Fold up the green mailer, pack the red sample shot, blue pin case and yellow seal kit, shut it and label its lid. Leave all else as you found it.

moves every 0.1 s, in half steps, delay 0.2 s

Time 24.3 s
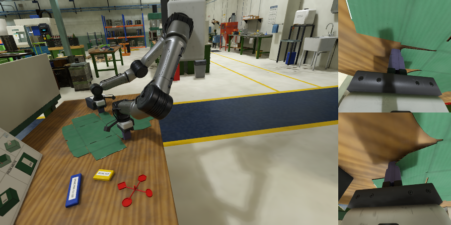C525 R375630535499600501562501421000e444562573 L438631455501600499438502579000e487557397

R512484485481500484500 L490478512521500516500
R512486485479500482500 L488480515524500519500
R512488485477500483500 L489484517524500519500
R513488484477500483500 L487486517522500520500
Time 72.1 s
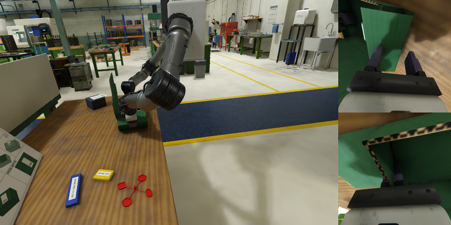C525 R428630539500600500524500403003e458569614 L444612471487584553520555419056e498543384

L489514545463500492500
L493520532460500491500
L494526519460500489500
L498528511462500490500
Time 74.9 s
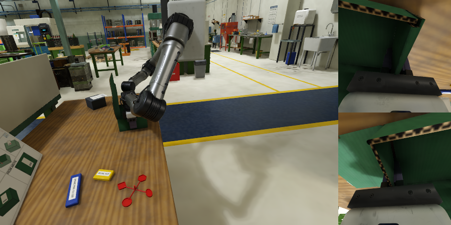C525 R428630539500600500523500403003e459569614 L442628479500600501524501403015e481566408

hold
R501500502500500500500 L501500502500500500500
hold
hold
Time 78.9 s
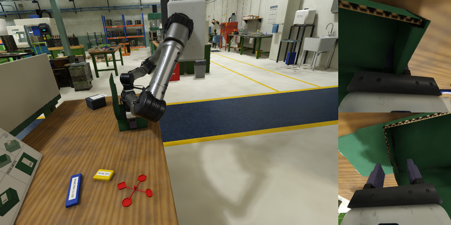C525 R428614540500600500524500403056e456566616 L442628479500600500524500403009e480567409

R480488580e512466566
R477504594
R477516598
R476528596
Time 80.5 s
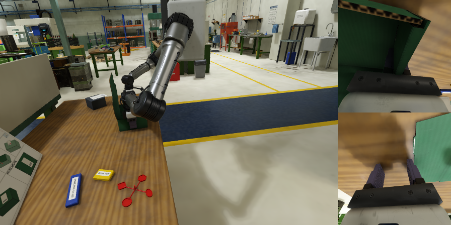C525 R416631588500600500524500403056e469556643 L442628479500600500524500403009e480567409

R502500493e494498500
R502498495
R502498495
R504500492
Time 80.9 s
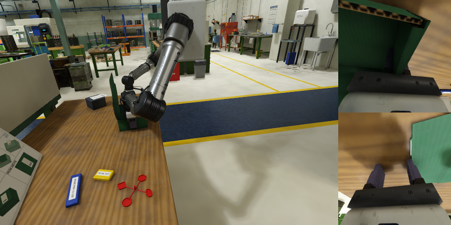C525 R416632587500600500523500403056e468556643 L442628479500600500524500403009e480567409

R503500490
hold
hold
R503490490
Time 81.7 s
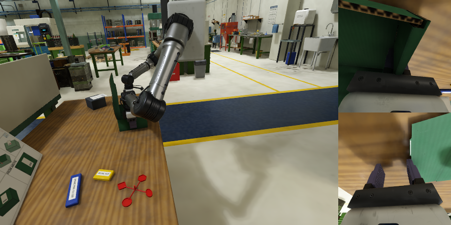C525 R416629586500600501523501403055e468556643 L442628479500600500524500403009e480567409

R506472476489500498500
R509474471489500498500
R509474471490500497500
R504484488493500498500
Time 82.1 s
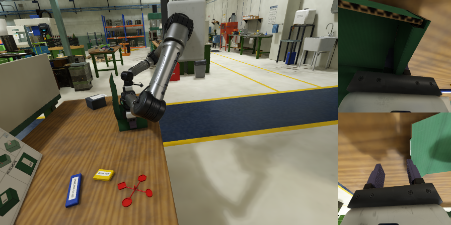C525 R417622583501600497524497403054e468554645 L442628479500600500524500403009e480567409

R498498511
R492518531500500500500
R492536537504500500500
R494544530507500502500
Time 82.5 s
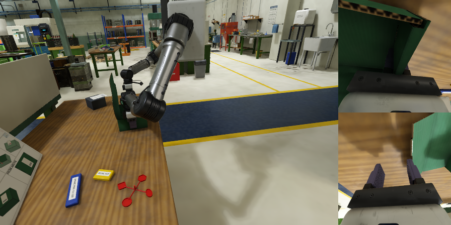C525 R417619583502600494524493403056e468553646 L442628479500600500524500403009e480567409

R497542520507500502500
R499532509505500502500
R501520502
R501510502
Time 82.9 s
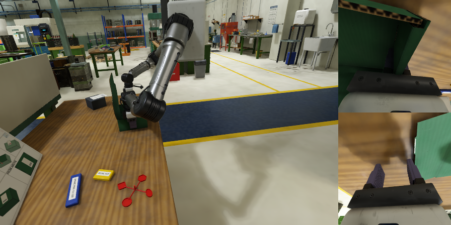C525 R416628588501600498524498403056e469554645 L442628479500600500524500403009e480567409

hold
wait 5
R501498504
hold
R501500502
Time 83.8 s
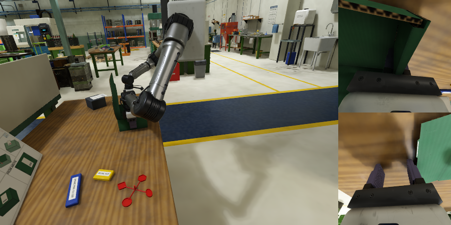C525 R416630588500600498524498403056e469556644 L442628479500600500524500403009e480567409

hold
hold
R501504497502500499500
R501506491503500501500
R501504487503500501500
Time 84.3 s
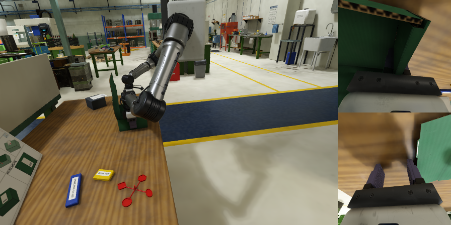C525 R416630588500600499524499403056e469555644 L442628479500600500524500403009e480567409

R503500486
R503492490495500498500
R503486490486500497500
R505484483472500493500
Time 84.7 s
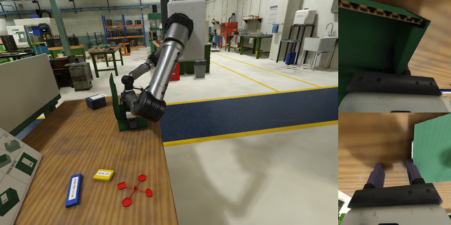C525 R416631586500600500524500403055e468557643 L442628479500600500524500403009e480567409

R507482474457500488500
R511478460451500488500e513494512
R514478450453500489500
R514484446460500489500
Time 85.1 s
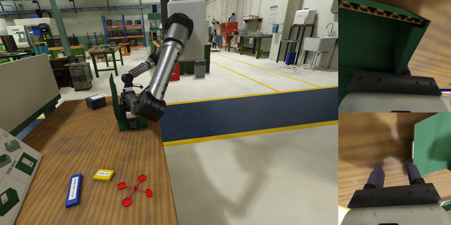C525 R417627583506597476523476406055e471555645 L442628479500600500524499403009e480567409

R516490450467500491500
R512480453472500493500
R514470450479500495500
R516464445
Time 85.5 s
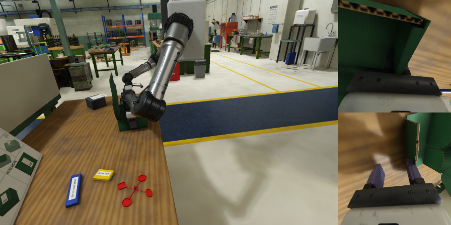C525 R420623572512586450520449416055e473556645 L442628479500600500524500403009e480567409

R516460441
R518466434
R519474429
R519484429504500500500
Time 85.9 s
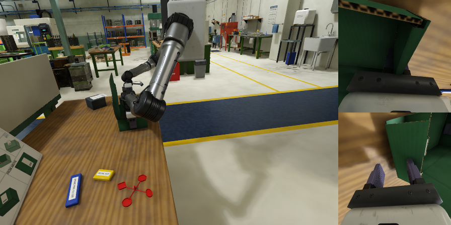C525 R423615560514582445520443420056e472558644 L442628479500600500524500403009e480567409

R519492431511500502500
R517502436522500507500
R516508445531500508500
R512516457537500508500
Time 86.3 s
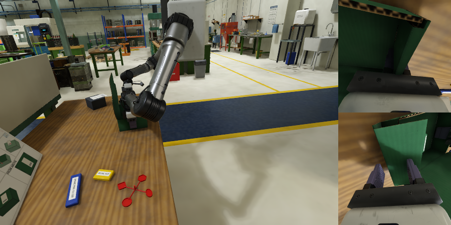C525 R426612544512586450520448417056e467562636 L442628479500600500524500403009e480567409

R510522469538500510500
R506526481538498510500
R505526490538498510500e468502448
R503526497538500510500
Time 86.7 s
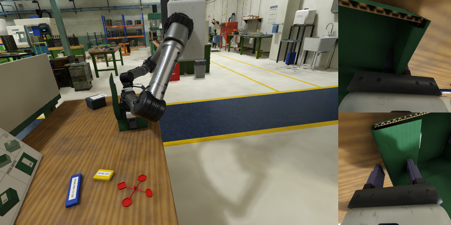C525 R429615535506596474523474406056e460565623 L442628479500600500524500403009e480567409

R502524499532500507500
R502516499518500504500
R501506502
hold
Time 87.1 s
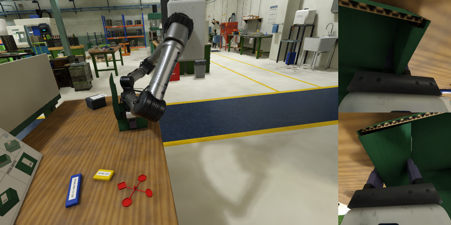C525 R429620534500600499524499403056e454566613 L442628479500600500524500403009e480567409

hold
R500502504500500500460
R499510509500500500460 L503510501
R499518513500500500460
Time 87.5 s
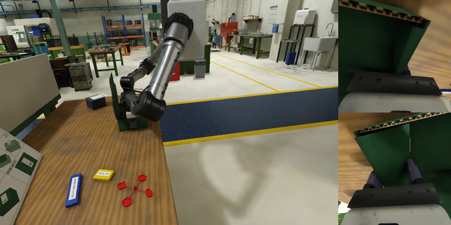C525 R429620534500600500524500403056e454566612 L442628479500600500524500403009e480567409

R497520516
R498518518
R497516520502500499468
R496514518
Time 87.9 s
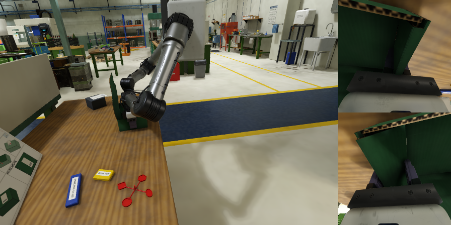C525 R428624536500600499524499403042e455566613 L442628479500600500524500403009e481567409

R495510521 L503510497
R495508521
R496506518 L504510494
R497506516 L504510492
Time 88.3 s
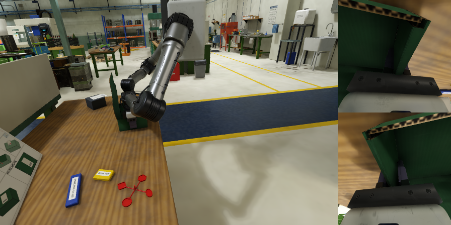C525 R428626539500600499524499403016e456566615 L442628480500600500524500403009e480567409

R499508513503500501500
R498512511
R498516511 L505510492
R499520509
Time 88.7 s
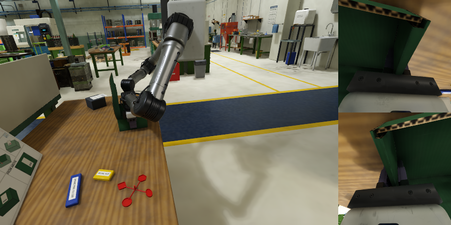C525 R428627540500600499524499403016e456566616 L442628480500600500524500403009e481567409

R499522509
R499524509
R499526509
R499528509
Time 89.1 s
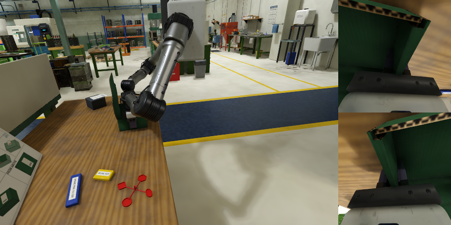C525 R427628540500600500524500403016e456567615 L442628480500600500524500403009e481567409

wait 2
R500520506 L504510494
R501514502
R502508499 L503510497
R502504495 L504510499
hold
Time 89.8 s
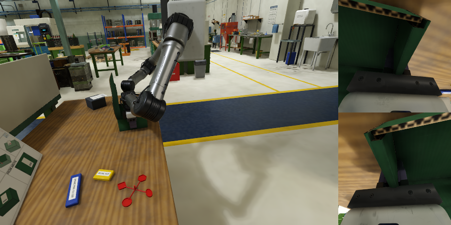C525 R427628540500600500524500403016e457567615 L442628480500600500524500403009e481567409

hold
hold
R503504497500500500535 L504508499500500500527
hold
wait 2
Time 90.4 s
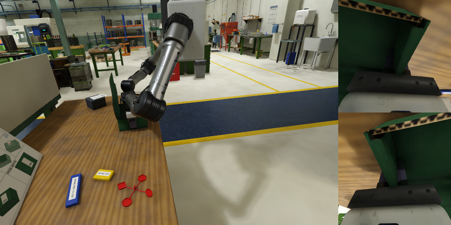C525 R427628540500600500524500403015e456567615 L442628480500600500524500403009e481567409

hold
R504500499 L504504499
R504482499 L506486500
R506458500 L507460502
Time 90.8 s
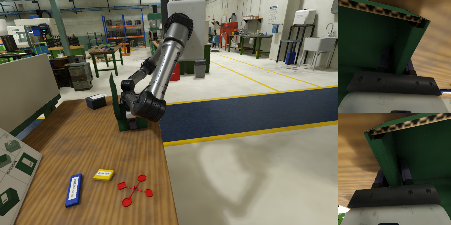C525 R427628540500600500524500403033e456567615 L442628480500600500524500403031e481567409

R508428499e482476515 L506426504
R507408502e476470517 L507406502
R502408506498496501500e479468518 L512412491500504500500
R498418507494488502500 L520432478499510498500
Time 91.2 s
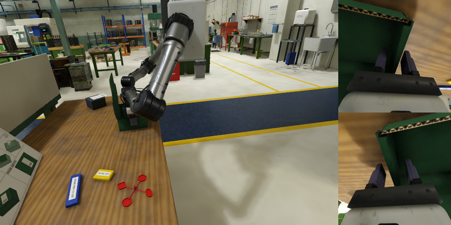C525 R429619540500600500524500403049e455564617 L444619480500600500524500403036e480565407

R487436511488474507500 L532460448499518498500
R475454518481464511500 L543488420500526500500
R469464520477458513500 L548502404500530500500
R467466521477456513500 L546506400500530500500
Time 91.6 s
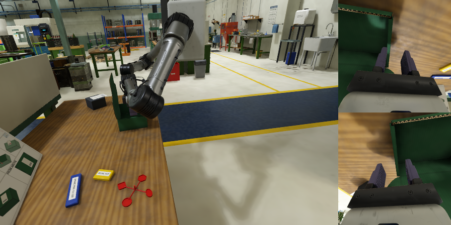C525 R428601542497600495534496406049e451557623 L448604474500600500516500401036e481557399

R465466521475456513500 L539506396500526500500
R465464521476456515500 L531508393500520500500
R467464521476456515500 L526510390499516498500
R469464520477456513500 L521510390499512498500
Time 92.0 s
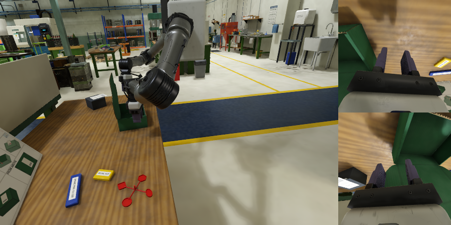C525 R421593546492597475563486424049e453550634 L457605452500600500495500400036e495538382

R468464523477456513500 L519510391500510500500
R470464522475454513500 L519510391500510500500
R470464522476454515500 L519510391500510500500
R470464522476456515500 L519512391500510500500
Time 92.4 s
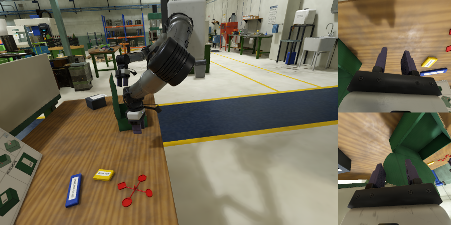C525 R414585551494590456586482452049e456543643 L462607428500600500484500401036e505517374

R470462522475456513500 L519510391498510501500
R472462523477456513500 L521510390498510501500
R472464523478456515500 L521510390500512500500
R473466520478458515500 L519510391500512500500
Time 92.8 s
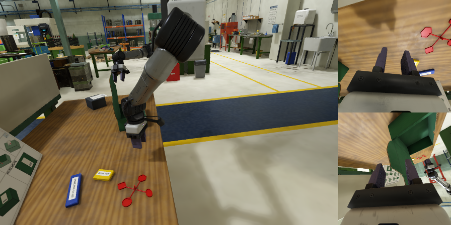C525 R407576556503579439598487487049e458539647 L466609404500600500476500403036e510502372

R480474516483468511500 L518510393500510500500
R487482511489478506500 L520510399500510500500
R494492507495486504500 L515508420498508501500
R496498501 L510504445498506501500
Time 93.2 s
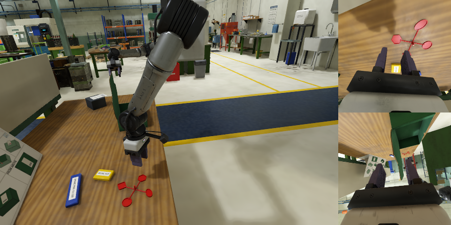C525 R402569560515570430598497517049e456538647 L470612380500600500469500405036e512495372

R498500501498498501500 L504504471
L501502487
hold
hold
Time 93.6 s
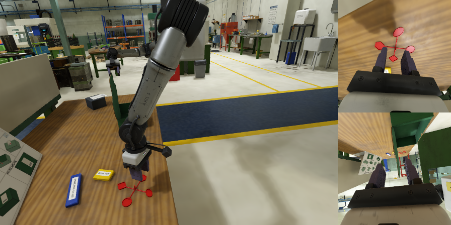C525 R401568561518568429597499524049e456538646 L473613367500600500464500407036e512495372

hold
hold
hold
R499500498
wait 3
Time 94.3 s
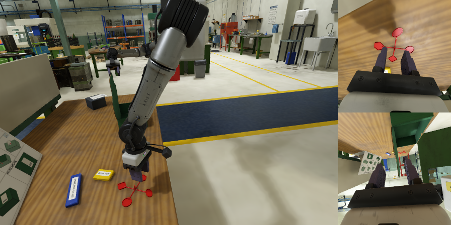C525 R401568561518568429597499524049e456539646 L473613367500600500464500407036e512495372

L491512503
L479526506
L470540507500502500500
L469550507
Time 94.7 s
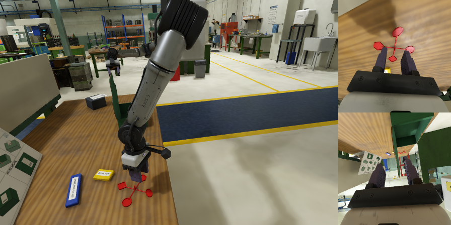C525 R401568561518568429597499524049e455539646 L471615367500600500464500407036e512496372

L477550506
L486544503
L494538500
L498532501
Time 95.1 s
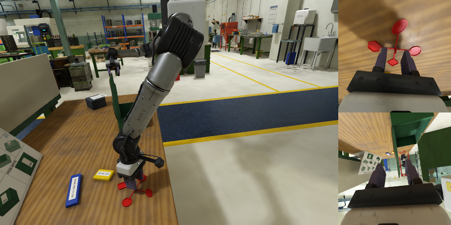C525 R401568561518568429597499524049e455539646 L466625368500600500464500407036e509508372

L500520500
hold
hold
hold
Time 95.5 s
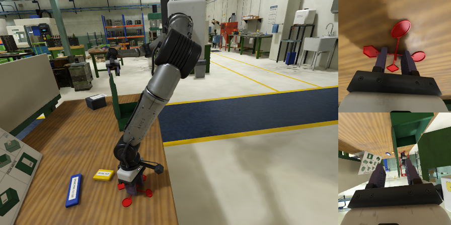C525 R401568561518568429597499524049e455539646 L465631368500600500464500407036e508515373

L500500500500500500464
hold
hold
hold
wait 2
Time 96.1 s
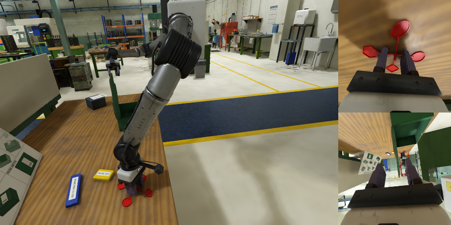C525 R401568561518568429597499524049e455539646 L465631368500600500464500407029e508515373

hold
hold
L501496502
L501478502
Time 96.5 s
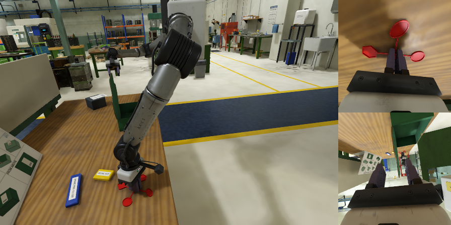C525 R401568561518568429597499524049e455539646 L465631368500600500464500407005e508515373

L500454500
L499426503
L498410511
L497414537502502499500
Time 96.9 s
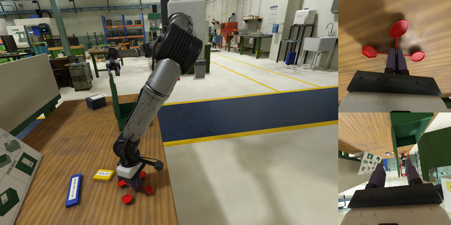C525 R401568561518568429597499524049e456539646 L465626369500600499464499407005e509510372

L494430566502504499500e515448501
Re499494503 L491458591e511480500
L489484604500504500500
L488496611
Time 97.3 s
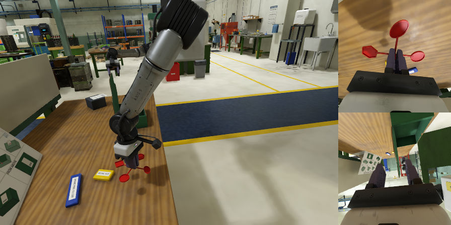C525 R401568561518568429597499524049e455539646 L464607376500600500462500407005e512495372

L488498611502504499500
L490498610502504499500
L489500609500504500500
R500500500 L490500610500504500500
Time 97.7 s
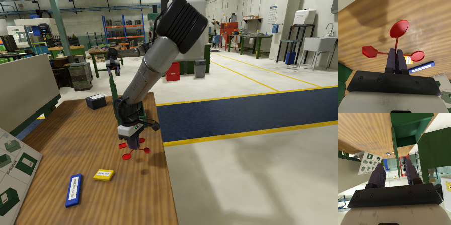C525 R401568561518568429597499524049e455538646 L462605400500600500460500408005e511499372

L490500610500504500500
L489498609500504500500
L489498609502504499500
L487500609502504499500
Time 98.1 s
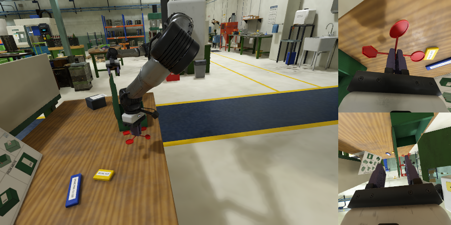C525 R401568561518568429597499524049e455538646 L460605424500600499457499410005e506514373

L483500609500504500500
L478502608500504500500
L473502606500504500500e434592563
L468504604500504500500
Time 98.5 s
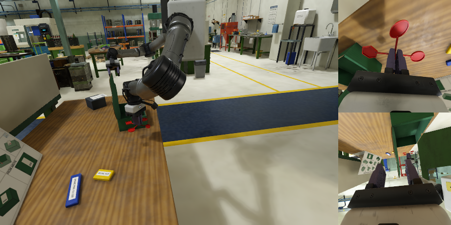C525 R401568561518568429597499524049e455538646 L457605448500600500455500411005e497534380

L463504603500506500500
L461504604500506500500
L459504603
L458504601500504500500
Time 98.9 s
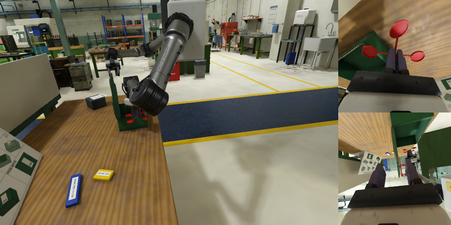C525 R401568561518568429597499524049e455538646 L451605471500600500451500413005e482554396

L458506601500506500500
L456506599501506502500
L456504599501504502500
L458504599500504500500e447514594
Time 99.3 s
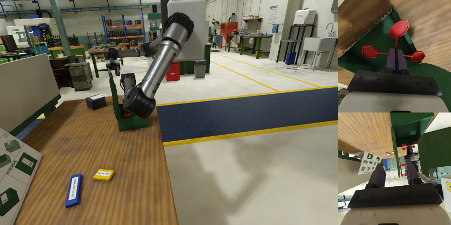C525 R401568561518568429597499524049e455538646 L442606493500600499448500414005e468566417

L462504593500504500500e452506590
L469502573503504501500
L479502548
L489502523500502500500
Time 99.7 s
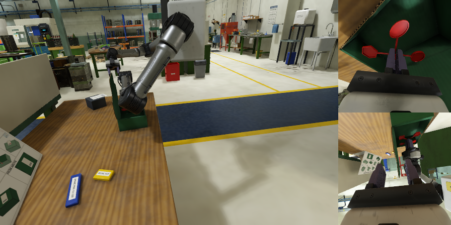C525 R401568561518568429597499524049e455538646 L433607515500600499445500416005e457569438

L495500510
hold
hold
hold
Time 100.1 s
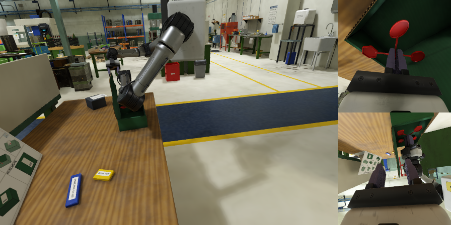C525 R401568561518568429597499524049e455538646 L430608522500600500444500417005e454569445

hold
L496518500
L491536499
L491552499
L496562500
